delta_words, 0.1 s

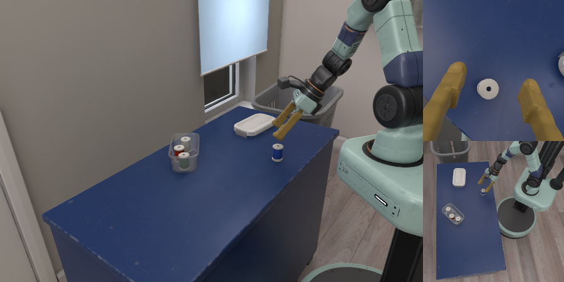R 177 399 846, -56 82 10, 12 -3 99, 60. Camera 502, -1 46 89, 100 3 0

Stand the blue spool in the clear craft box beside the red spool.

R right 15 down 9 cw 1
